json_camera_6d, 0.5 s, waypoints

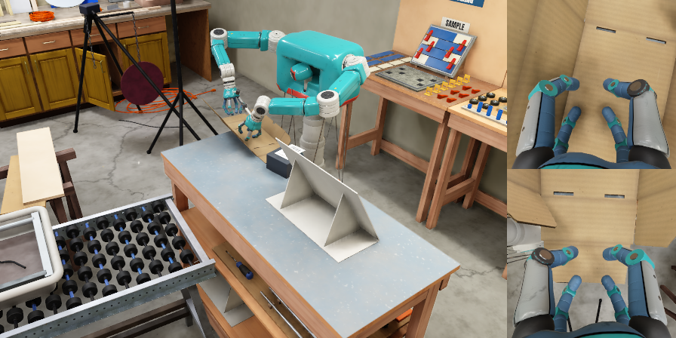R -99 -295 2367, 17 95 25, -94 8 33, 48, tips 0 -32 123, 29 0 122, 0 30 123, -30 0 123. L -28 -170 2202, -33 53 78, 16 -79 60, 47, tips 0 30 123, 30 0 123, 0 -31 123, -31 0 123. Base. Camera 1067, 0 -84 -54
{"right": {"position": [-0.099, -0.295, 2.367], "rotation": [-0.294, 0.288, -0.911, -0.941, 0.078, 0.328], "gripper": 0.048, "thumb": [0.000, -0.032, 0.123], "index": [0.029, 0.000, 0.122], "middle": [0.000, 0.030, 0.123], "ring": [-0.030, 0.000, 0.123]}, "left": {"position": [-0.028, -0.170, 2.202], "rotation": [-0.931, -0.323, -0.172, 0.162, -0.786, 0.597], "gripper": 0.047, "thumb": [0.000, 0.030, 0.123], "index": [0.030, 0.000, 0.123], "middle": [0.000, -0.031, 0.123], "ring": [-0.031, 0.000, 0.123]}, "base": [0.000, 0.000, 0.000]}

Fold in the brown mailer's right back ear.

{"right": {"position": [-0.165, -0.253, 2.321], "rotation": [-0.305, 0.360, -0.882, -0.930, 0.088, 0.357], "gripper": 0.046, "thumb": [0.000, -0.030, 0.123], "index": [0.030, 0.000, 0.123], "middle": [0.000, 0.030, 0.123], "ring": [-0.030, 0.000, 0.123]}, "left": {"position": [-0.025, -0.154, 2.214], "rotation": [-0.936, -0.309, -0.170, 0.156, -0.795, 0.586], "gripper": 0.074, "thumb": [0.000, 0.030, 0.123], "index": [0.030, 0.000, 0.123], "middle": [0.000, -0.058, 0.124], "ring": [-0.058, 0.000, 0.126]}, "base": [0.000, 0.000, 0.000]}
